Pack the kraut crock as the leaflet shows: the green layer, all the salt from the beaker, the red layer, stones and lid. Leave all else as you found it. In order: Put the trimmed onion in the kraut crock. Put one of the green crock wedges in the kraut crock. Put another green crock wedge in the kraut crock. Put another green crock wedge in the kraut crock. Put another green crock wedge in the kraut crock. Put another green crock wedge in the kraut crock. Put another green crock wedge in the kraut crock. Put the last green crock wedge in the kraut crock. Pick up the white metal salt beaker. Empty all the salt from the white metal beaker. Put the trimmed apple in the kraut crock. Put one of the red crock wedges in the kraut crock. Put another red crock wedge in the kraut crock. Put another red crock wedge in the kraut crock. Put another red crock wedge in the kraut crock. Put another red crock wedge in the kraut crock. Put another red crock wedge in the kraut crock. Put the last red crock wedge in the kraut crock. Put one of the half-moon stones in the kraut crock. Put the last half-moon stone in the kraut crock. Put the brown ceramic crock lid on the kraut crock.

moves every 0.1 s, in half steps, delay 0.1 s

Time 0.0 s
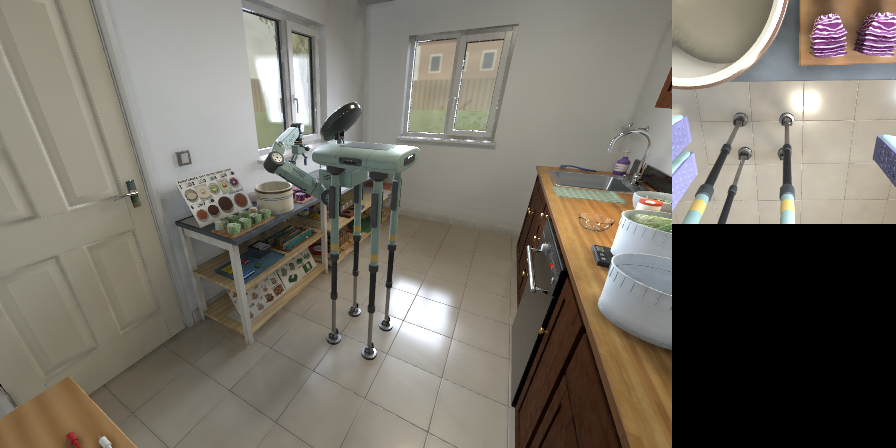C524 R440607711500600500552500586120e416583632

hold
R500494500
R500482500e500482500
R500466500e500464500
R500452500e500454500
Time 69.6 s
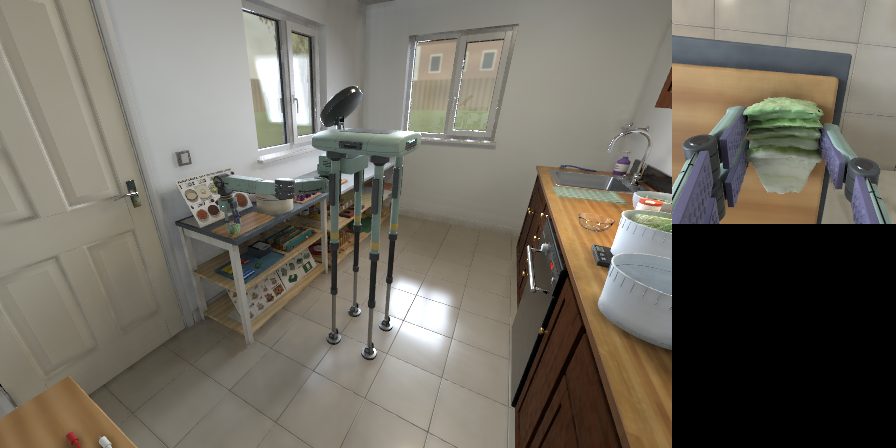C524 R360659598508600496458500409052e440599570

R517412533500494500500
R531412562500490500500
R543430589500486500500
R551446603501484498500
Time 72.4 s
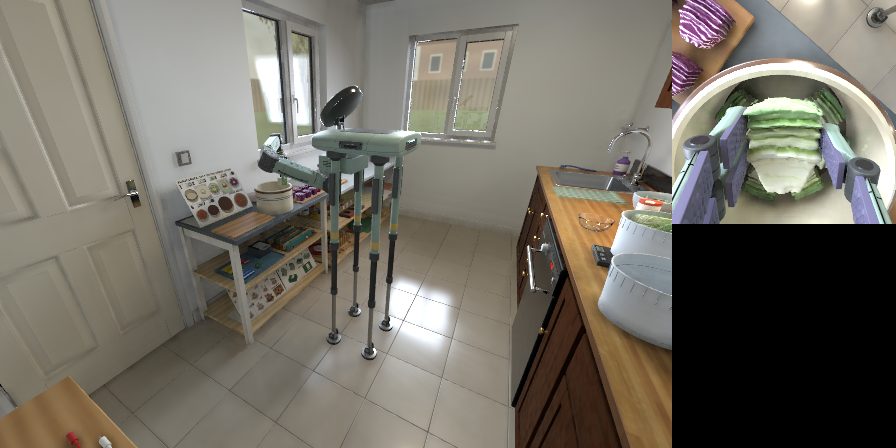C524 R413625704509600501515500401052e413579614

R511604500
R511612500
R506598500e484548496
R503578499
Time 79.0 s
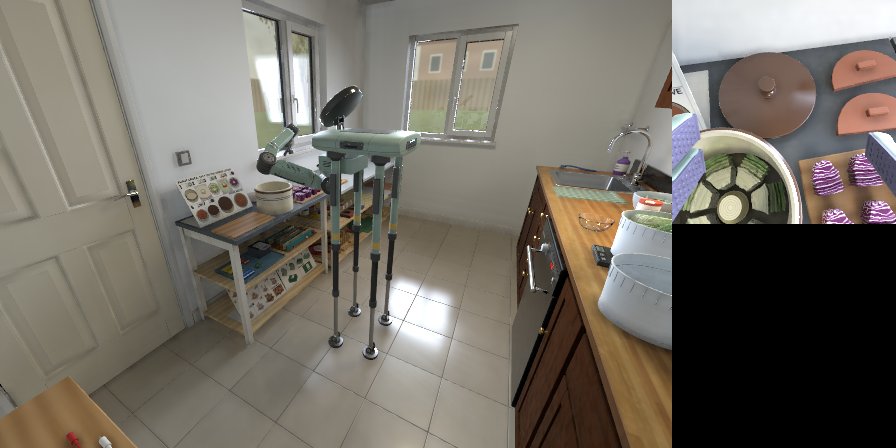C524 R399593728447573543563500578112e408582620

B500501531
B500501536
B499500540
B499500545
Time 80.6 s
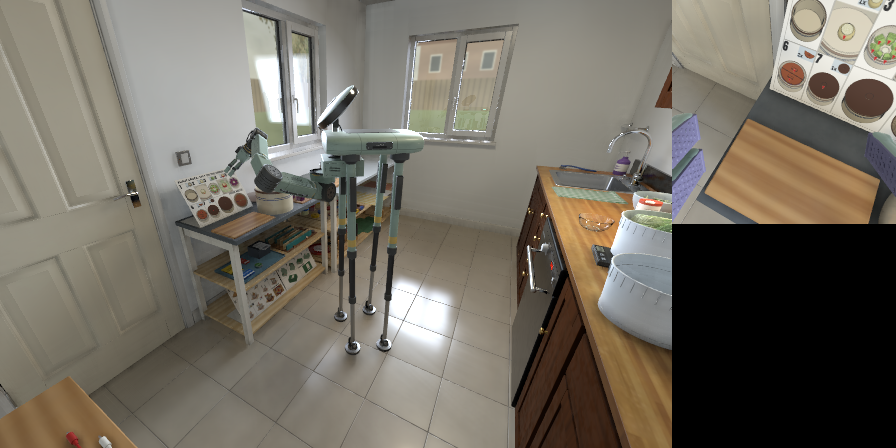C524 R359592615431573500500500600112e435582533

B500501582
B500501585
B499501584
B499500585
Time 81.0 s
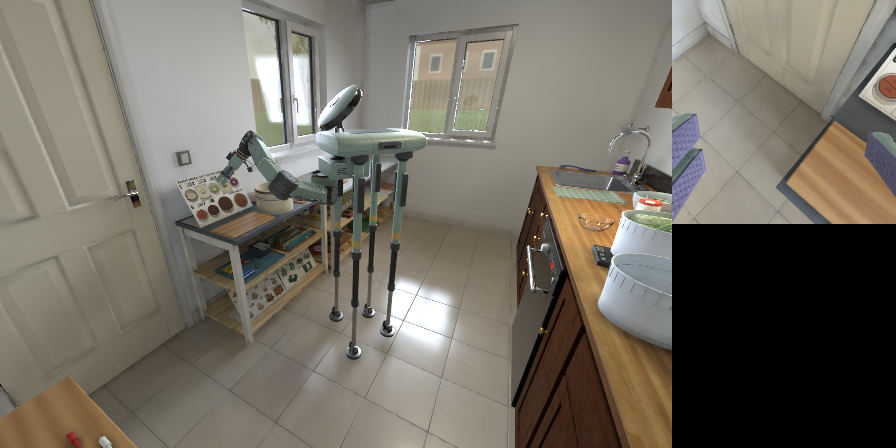C524 R365592570434573483476500597112e458582510

B499500584
B500501585
B500501585
B499501584
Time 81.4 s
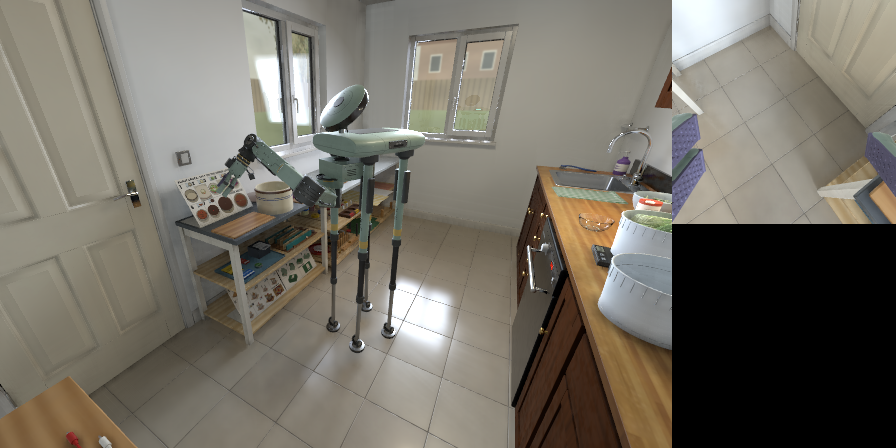C524 R382592527440573467452500588112e487582493

B499501580
B499501580
B500500577
B500500575
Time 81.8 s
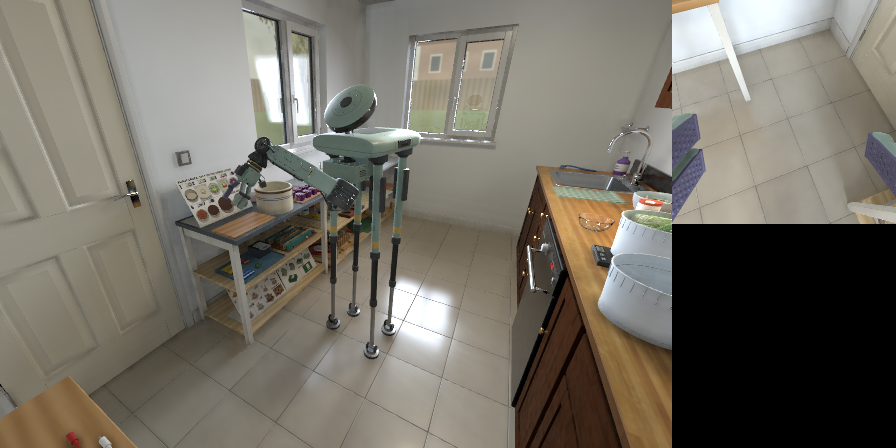C524 R407592492450573454432500574112e518582484

B500501571
B499501569
B499501566
B499500562
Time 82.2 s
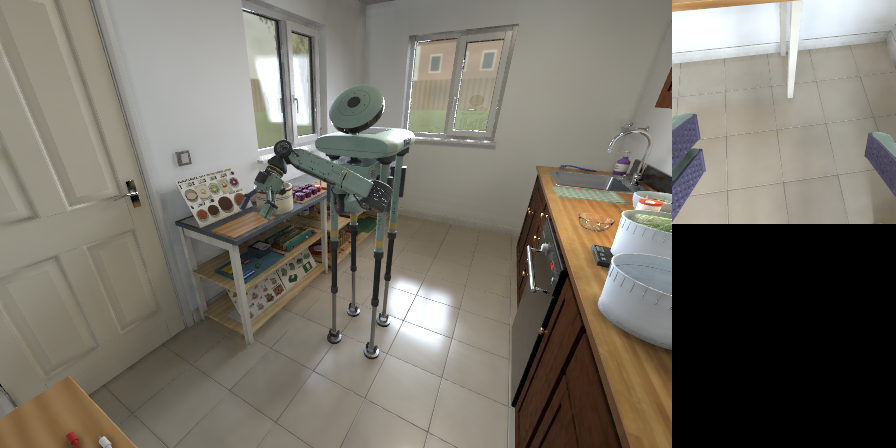C524 R437592466461573444418500557112e546582482

B500500559
B500500555
B500501551
B500501547
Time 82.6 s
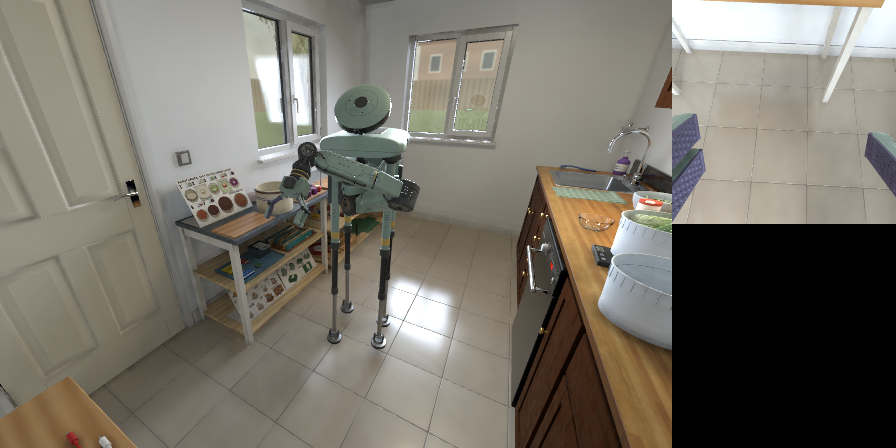C524 R464592450471573438409500542112e568582485

B500500543
B500500537
B499500532
B499500529
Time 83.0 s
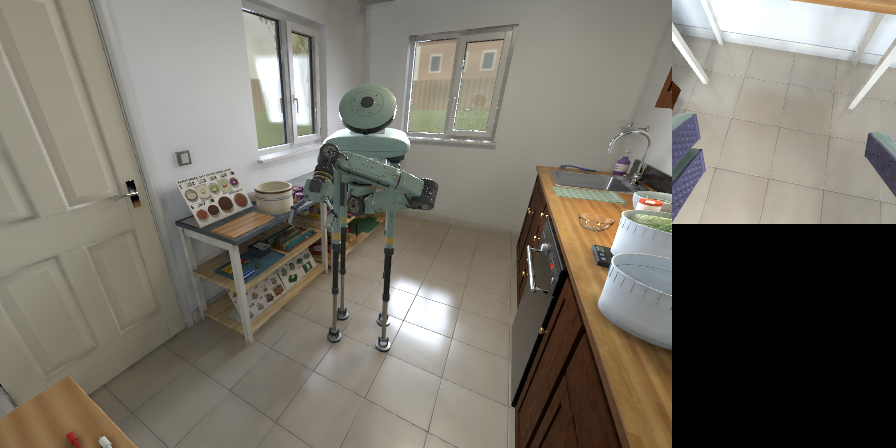C524 R484592442479573435405500531112e583582489

B500500523
B500501518
B500501513
B500500508
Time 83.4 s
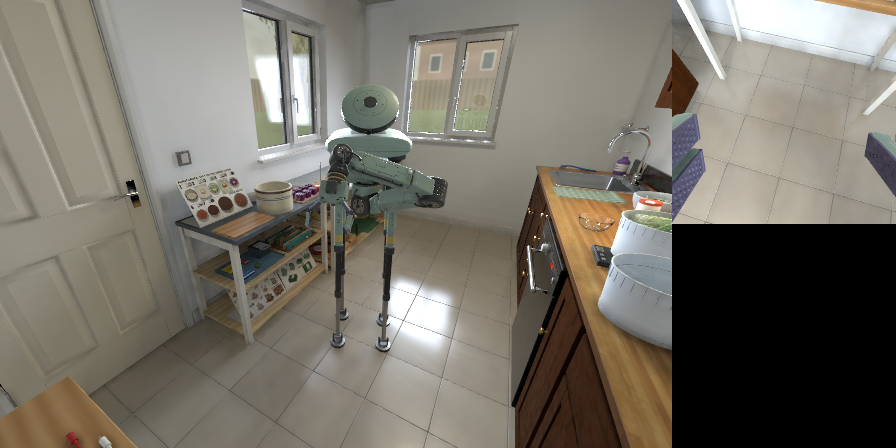C524 R496593439483573434403500525112e590582491

hold
hold
hold
hold
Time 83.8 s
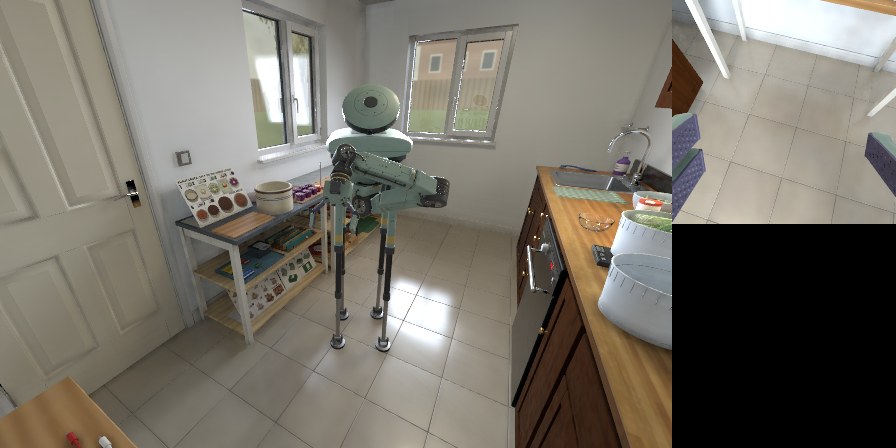C524 R497592439484573433403500524112e590582492

B500500501
B500500507
B500500517
B500500528
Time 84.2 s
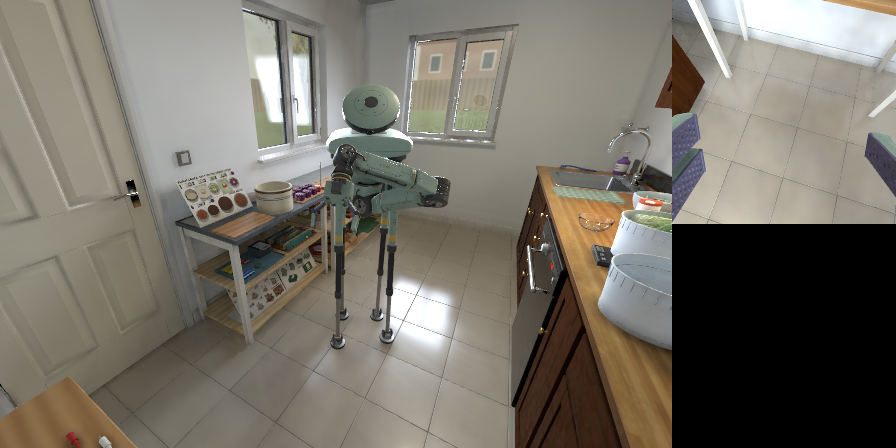C524 R501592438485573433402500521112e593582493

B500500539
B500500548
B500500556
B500500562
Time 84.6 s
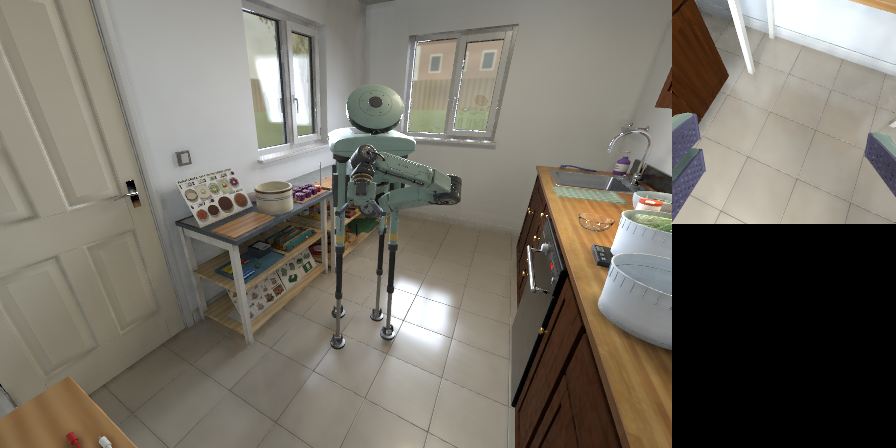C524 R526592434495573432400500508112e609582501

B500500569
B500500573
B500500577
B500500576
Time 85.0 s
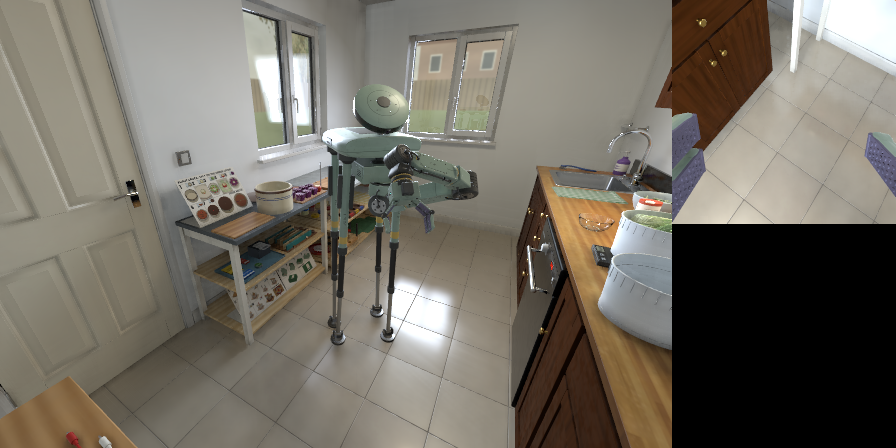C524 R564592435509573432401500486112e631582518

B500500578
B500500574
B500500571
B500500568
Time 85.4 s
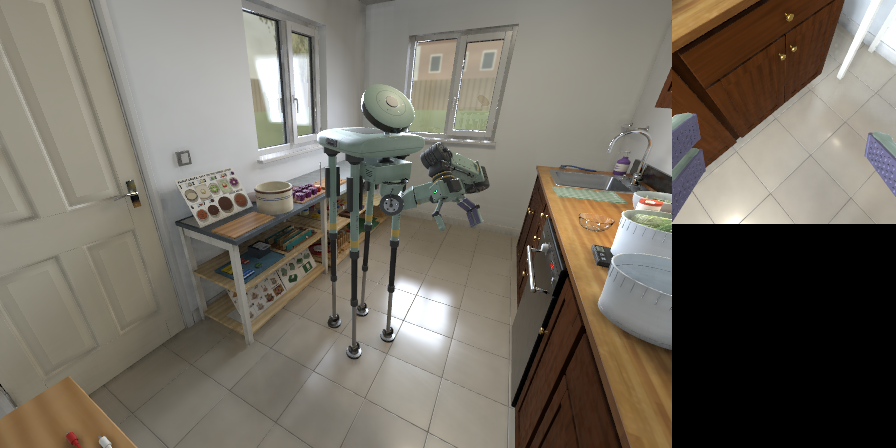C524 R604592445524573436407500464112e651582541

B500500560
B500500553
B500500543
B500500534
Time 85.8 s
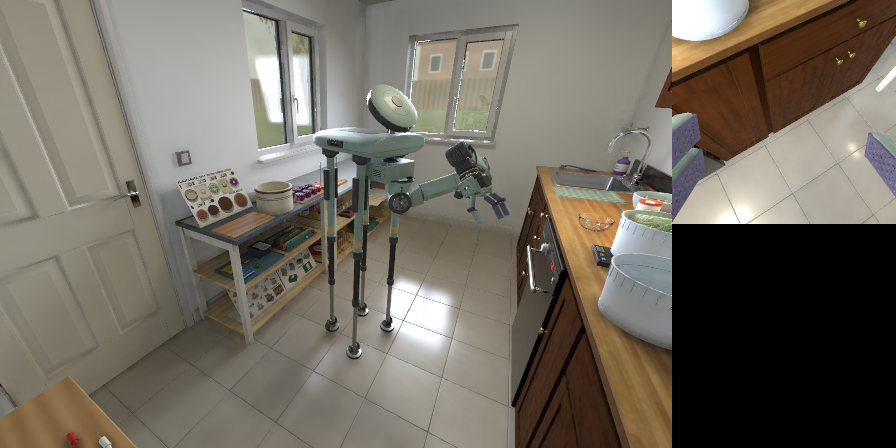C524 R630592457534573441413500450112e661582560

B500500525
B500500514
hold
hold
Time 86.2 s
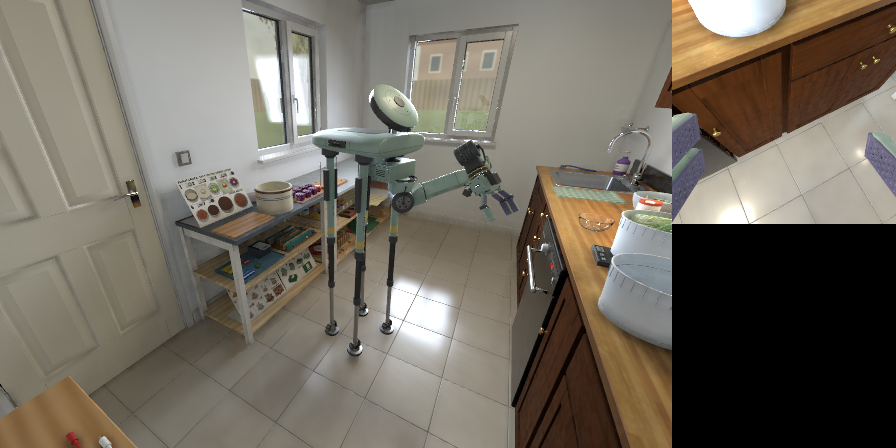C524 R638592462537573442416500446112e663582566

hold
hold
hold
B500498501
B501496502
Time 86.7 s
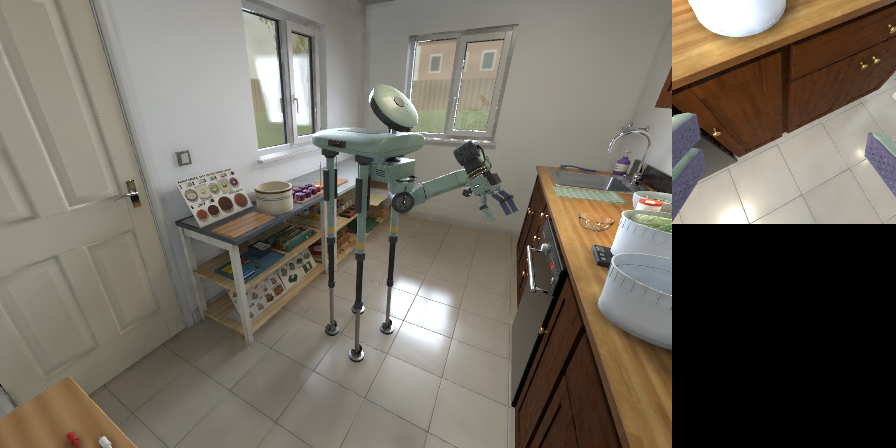C524 R638592462537573442416500446112e663582566

B503492503
B504489504
B504485506
B505482507
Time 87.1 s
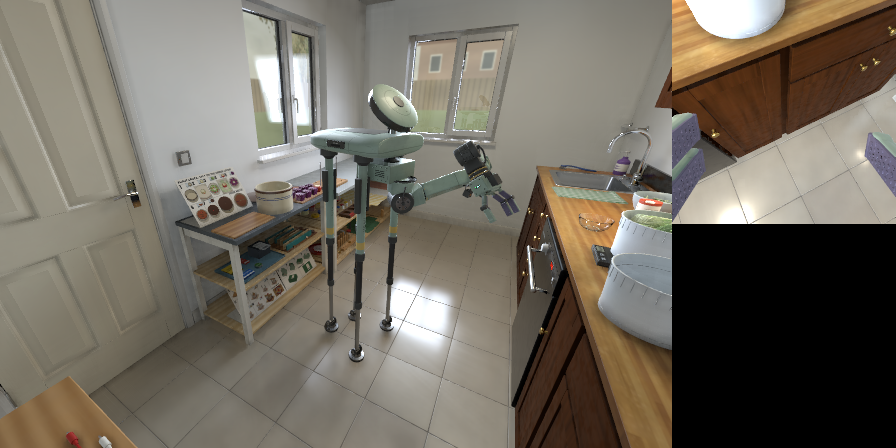C524 R637592459538573443417500445112e661582563

B506479508
B508475510
B509473511
B509470512
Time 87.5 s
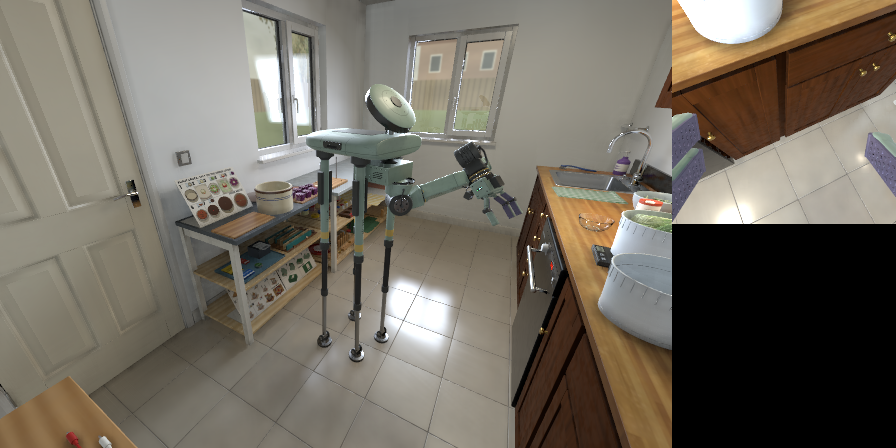C524 R636592452540573444418500442112e657582557

B510467513
B511465514
B512463514
B512462515
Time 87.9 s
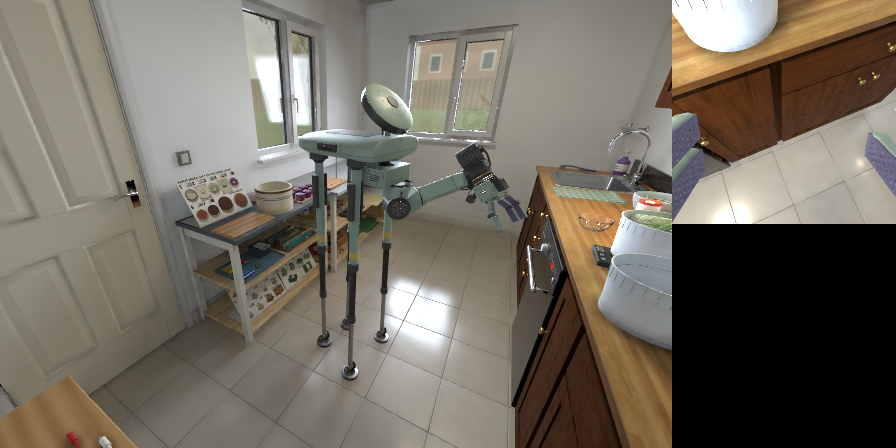C524 R635592443542573446421500439112e652582548

B512459516
B513458517
B513457517
B514456518
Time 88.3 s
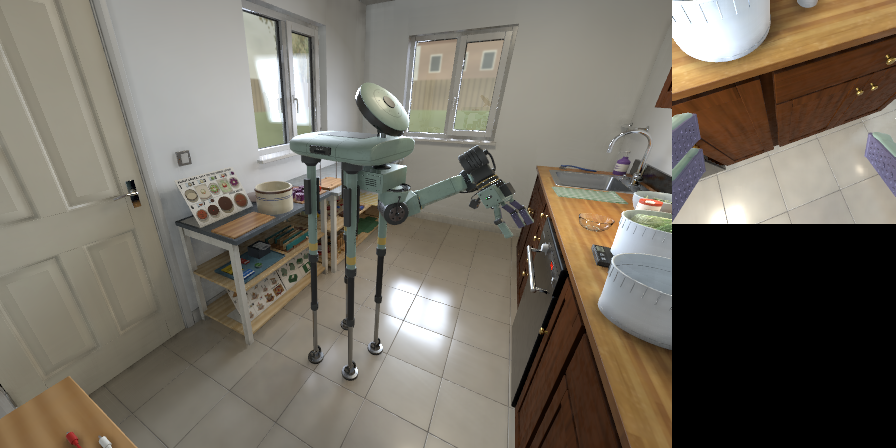C524 R634592431544573448424500435112e646582538

B514455518
B514455518
B514454518
B514456517
